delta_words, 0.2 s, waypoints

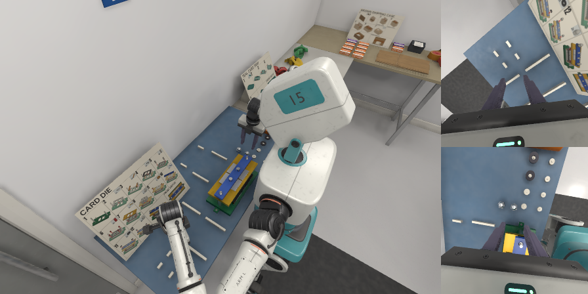R 157 866 784, -2 100 5, 85 4 -53, 52. L -140 894 298, 0 100 0, -49 0 87, 50. Base. Camera 1896, 1 75 66, 100 -2 0

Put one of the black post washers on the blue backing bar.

R right 90 down 60 away 120 tipnear 2 ccw 1 tipright 1 L right 1 tipaway 0 B500500500
